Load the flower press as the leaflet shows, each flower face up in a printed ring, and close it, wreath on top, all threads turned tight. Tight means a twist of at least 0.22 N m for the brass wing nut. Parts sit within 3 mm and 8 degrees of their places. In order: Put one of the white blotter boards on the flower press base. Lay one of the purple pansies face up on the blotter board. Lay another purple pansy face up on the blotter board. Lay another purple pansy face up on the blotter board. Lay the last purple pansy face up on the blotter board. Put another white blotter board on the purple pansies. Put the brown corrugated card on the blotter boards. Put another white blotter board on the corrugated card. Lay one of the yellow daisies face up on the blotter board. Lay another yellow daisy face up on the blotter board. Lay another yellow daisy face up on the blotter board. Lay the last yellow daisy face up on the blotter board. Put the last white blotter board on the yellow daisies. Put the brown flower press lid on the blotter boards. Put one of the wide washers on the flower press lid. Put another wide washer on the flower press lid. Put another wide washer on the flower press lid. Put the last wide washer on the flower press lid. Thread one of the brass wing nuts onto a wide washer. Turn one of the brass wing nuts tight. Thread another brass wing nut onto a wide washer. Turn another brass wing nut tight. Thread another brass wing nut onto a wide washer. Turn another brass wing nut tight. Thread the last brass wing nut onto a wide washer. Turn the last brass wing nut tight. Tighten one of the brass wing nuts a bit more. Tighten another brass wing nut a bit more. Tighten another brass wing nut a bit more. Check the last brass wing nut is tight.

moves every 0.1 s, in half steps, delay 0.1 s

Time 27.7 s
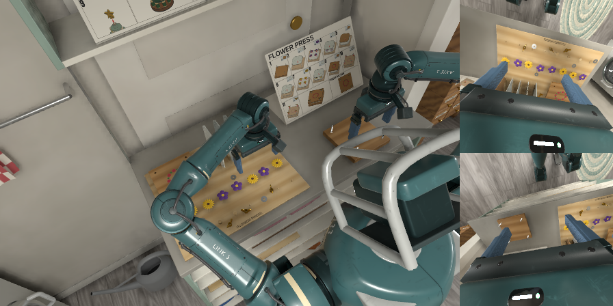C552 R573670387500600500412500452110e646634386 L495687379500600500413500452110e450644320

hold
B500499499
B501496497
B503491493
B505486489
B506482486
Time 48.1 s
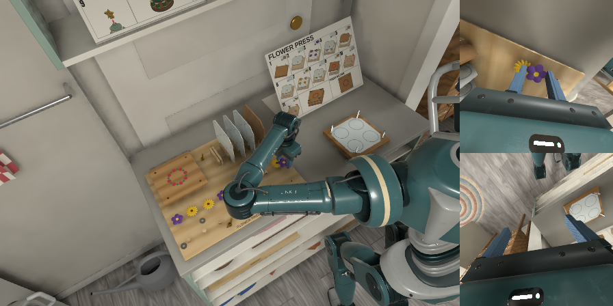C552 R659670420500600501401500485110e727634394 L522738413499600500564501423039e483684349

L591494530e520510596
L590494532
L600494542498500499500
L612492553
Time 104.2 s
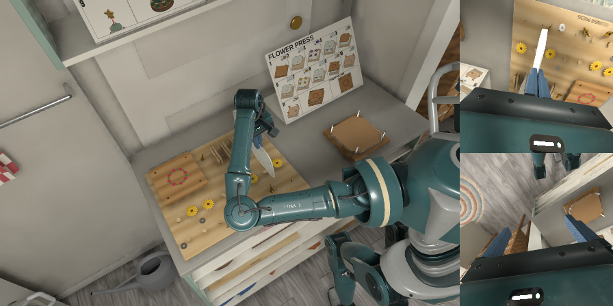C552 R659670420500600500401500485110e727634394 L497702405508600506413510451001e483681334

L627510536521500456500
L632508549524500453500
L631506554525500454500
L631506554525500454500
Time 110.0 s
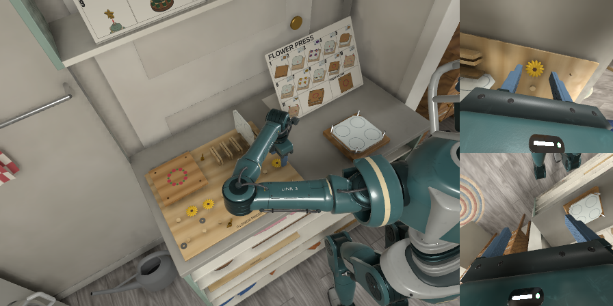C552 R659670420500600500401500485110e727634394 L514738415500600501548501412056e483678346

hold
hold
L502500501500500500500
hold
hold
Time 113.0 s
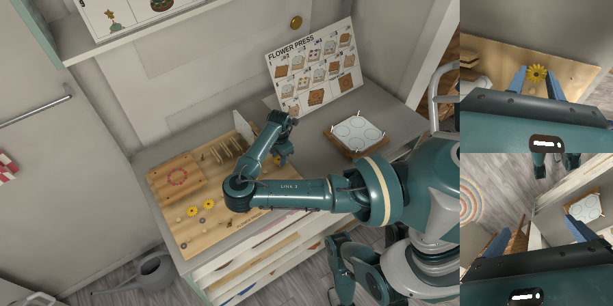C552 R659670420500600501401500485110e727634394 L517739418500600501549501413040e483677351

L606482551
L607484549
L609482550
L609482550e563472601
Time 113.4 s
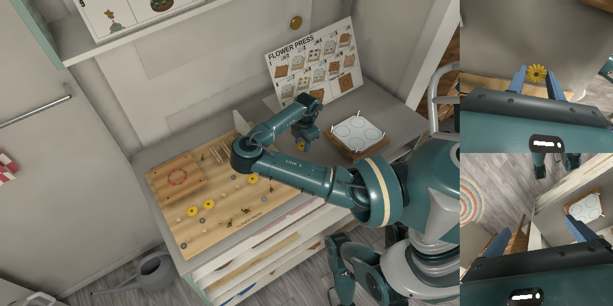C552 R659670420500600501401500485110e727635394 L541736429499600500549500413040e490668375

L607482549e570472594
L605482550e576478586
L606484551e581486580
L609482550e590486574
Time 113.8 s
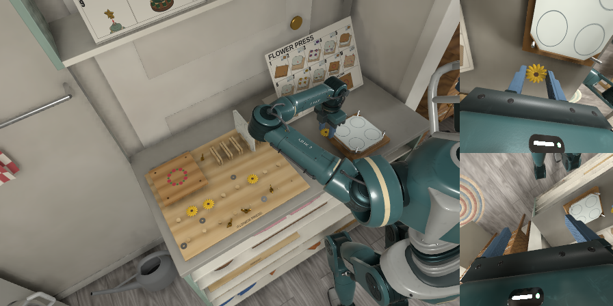C552 R659670420500600501401500485110e727634394 L564732440500600500549500413040e505662396

L609482550500500500500
L603486549
L590496542
L556522528501500498500
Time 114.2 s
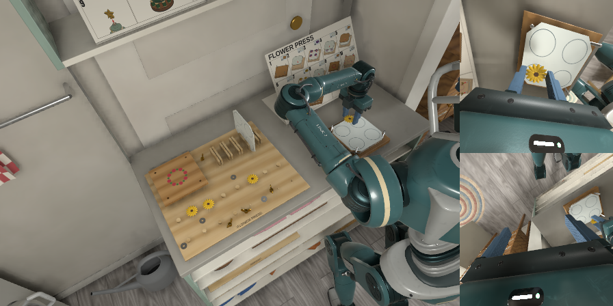C552 R659670420500600501401500485110e727634394 L585728450499600499549500413040e526660411

L525542513
L505534506
L500516503
hold
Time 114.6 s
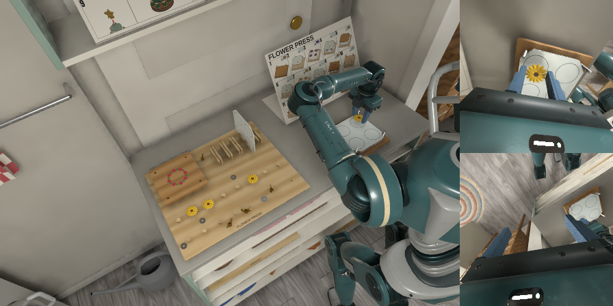C552 R659670420500600501401500485110e727635394 L596734455500600499549499413040e534664416

L498500499
hold
hold
hold
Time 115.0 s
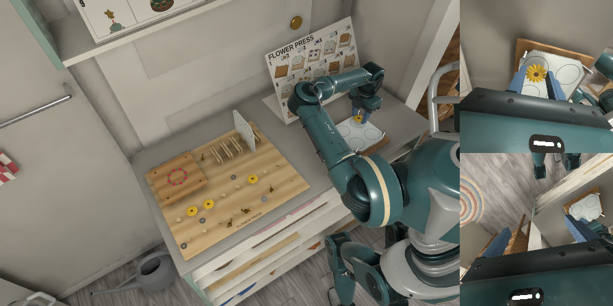C552 R659670420500600501401500485110e727635394 L596735455500600500549500413040e534664416

L499512502
L497522500
L497522500
L500516500500500500509
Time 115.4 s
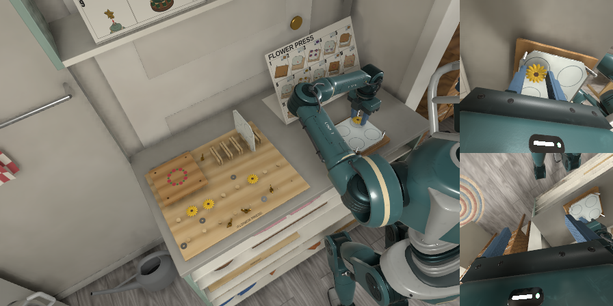C552 R659670420500600501401500485110e727635394 L596738455500600500549500413040e534666416

hold
L500504500
hold
L500500500
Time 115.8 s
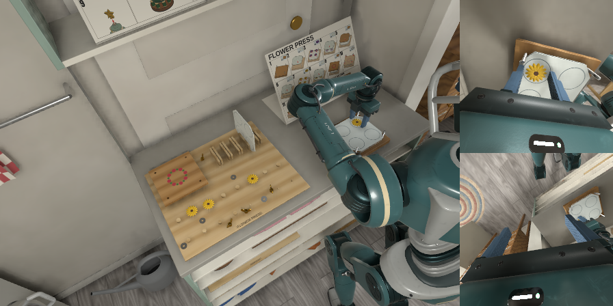C552 R659670420500600501401500485110e727635394 L596739455500600500549500413049e534667416

hold
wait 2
L500482500
L497466498500500500507
L475458487
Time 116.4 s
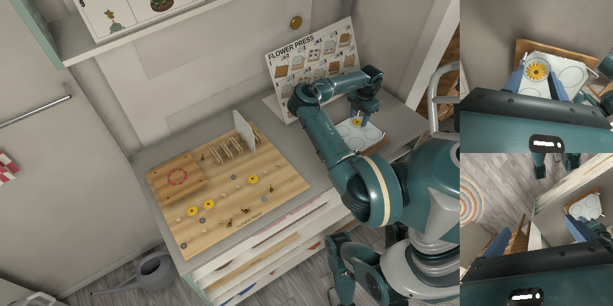C552 R659670420500600500401500485110e727635394 L596737455500600500549500413049e534666416

L448462473
L420478460e424478456
L403496450500500500500e407488441
L396504446e405498433
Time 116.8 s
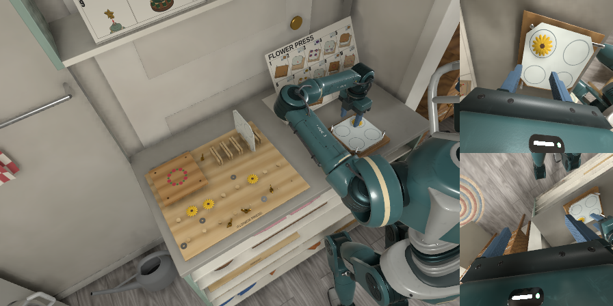C552 R659670420500600500401500485110e727635394 L582730448500600500550500413056e523661410

L395506445e408506425
L392508445e413510416
L392506445e420514409
L395506445e427518402
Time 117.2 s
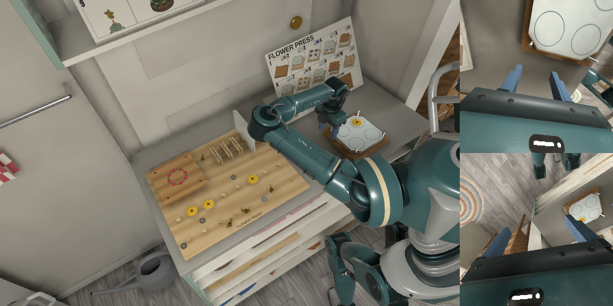C552 R659670420500600500401500485110e727635394 L559732436500600500549500413056e503662393

L392506445
L395506447
L393506446500500500500
L393506446
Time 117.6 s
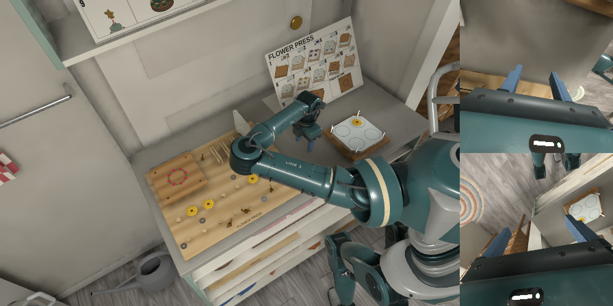C552 R659670420500600500401500485110e727635394 L536733424500600500549500413056e488668371

L392506445
L393506446
L395506447
L392506445
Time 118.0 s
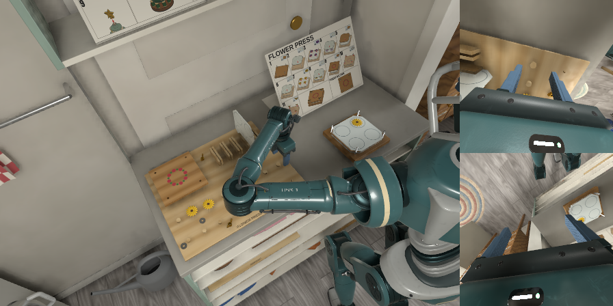C552 R659670420500600500401500485110e727635394 L513734412501600500550500413056e483678346

L395506447
L411516456500500503500
L434524468e512526459
L461516482
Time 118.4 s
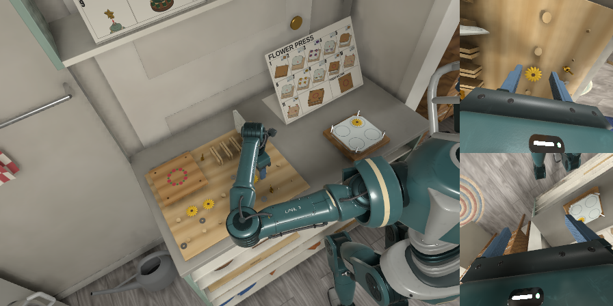C552 R659670420500600501401500485110e727635394 L493737401500600501550500413056e485686328

L485506494
hold
hold
hold
hold
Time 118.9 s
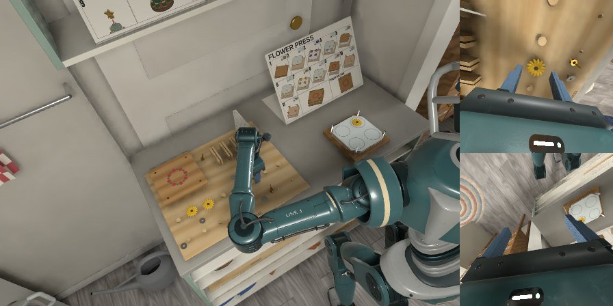C552 R659670420500600501401500485110e727635394 L489738400500600500550500413056e485688325

hold
L500514500500500500497
L499528502498500499496
L497530500
L498526499500500500497
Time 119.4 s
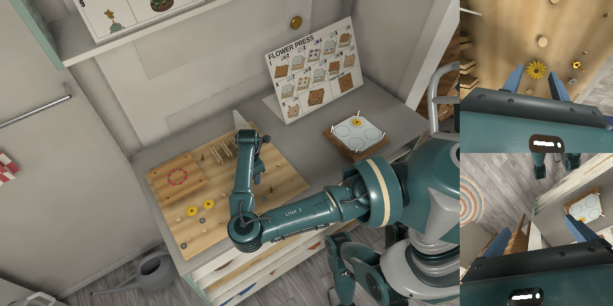C552 R659670420500600501401500485110e727635394 L489742400500600499550499413052e485688325

L500516500
hold
L500500500
L500500500500500500497
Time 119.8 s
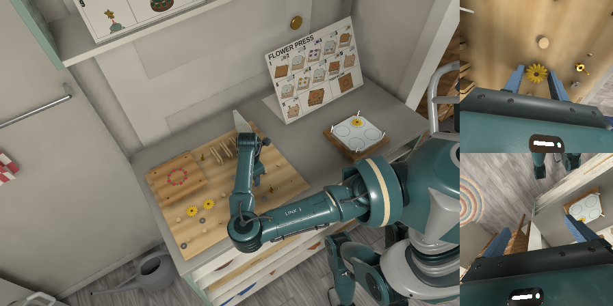C552 R659670420500600501401500485110e727635394 L489745400500600500550500413049e485687325

hold
L500500500500500500497
hold
L501500498500500500497
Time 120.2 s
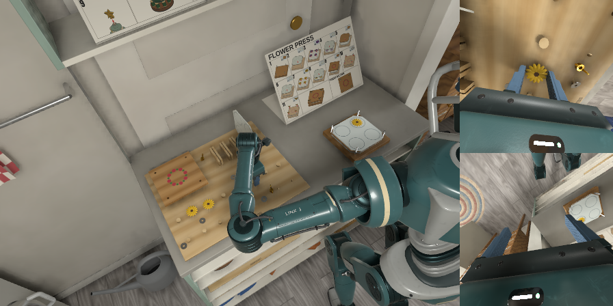C552 R659670420500600501401500485110e727635394 L489745400500600500550500413043e485687325

hold
L500500500500500500497
hold
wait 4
L500482500
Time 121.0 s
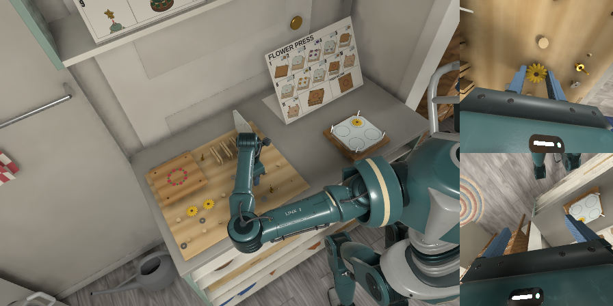C552 R659670420500600501401500485110e727635394 L489745400500600500550500413040e485687325

L508466503
L552472517
L599484533
L621490540
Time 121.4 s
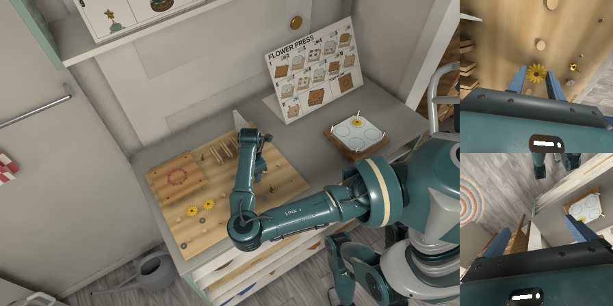C552 R659670420500600501401500485110e727635394 L494740401500600500550500413040e485686327

L623490538
L621490537e499454598
L621490540
L623490541
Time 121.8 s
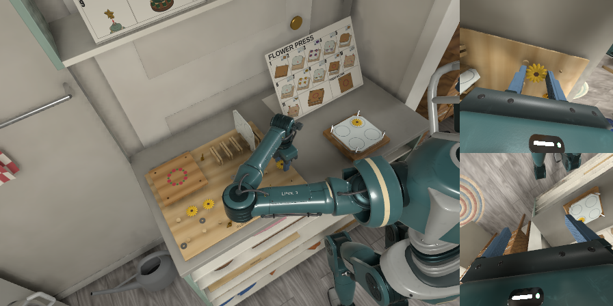C552 R659670420500600501401500485110e727634394 L520738410500600500549500413040e483678345

L623492538498500499500
L624490539e548452632
L625490542e560456626
L625490542e572466620
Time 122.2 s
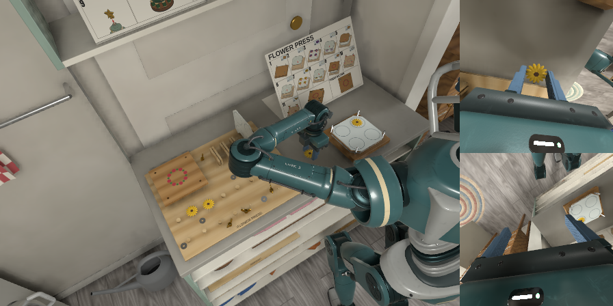C552 R659670420500600501401500485110e727634394 L547736419499600499549500413040e489667373

L623490541e583472611
L621490540e591476599
L625488542e602484592
L625488542e602492580
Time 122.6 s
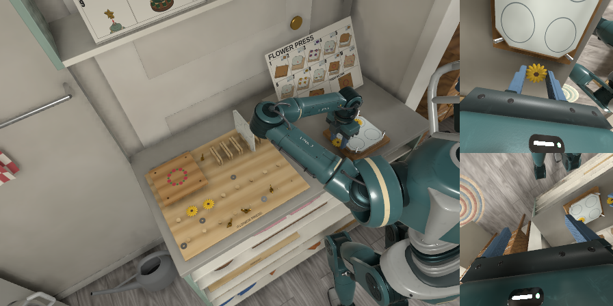C552 R659670420500600501401500485110e727635394 L573733428500600500549500413040e507660398

L619492540e606496568
L602504536e593502552
L581514528
L544512517
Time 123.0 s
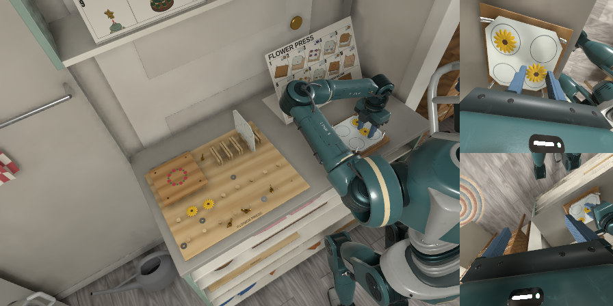C552 R659670420500600501401500485110e727635394 L599732436500600500549500413040e530659413

L514504508
hold
hold
hold
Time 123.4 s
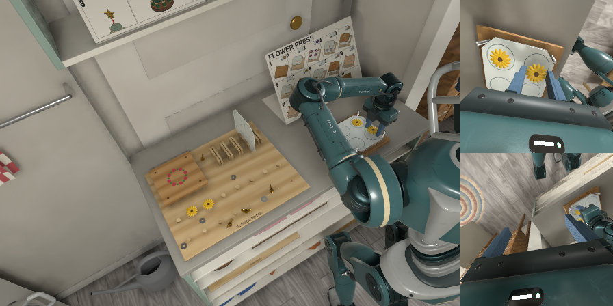C552 R659670420500600501401500485110e727635394 L605734438500600500549500413040e535660415

L500500500
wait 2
L503514502500502500500
L505526503
L503526502
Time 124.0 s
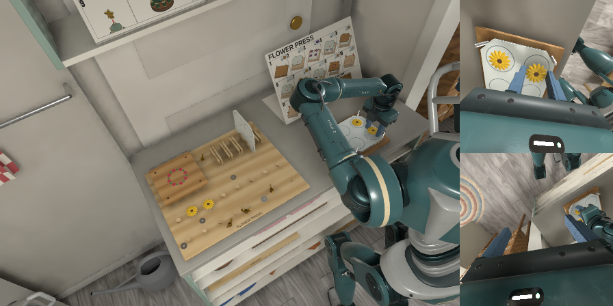C552 R659670420500600501401500485110e727635394 L605736438500600500549500413040e535661416

L502518501500500500509
L500510500
hold
hold
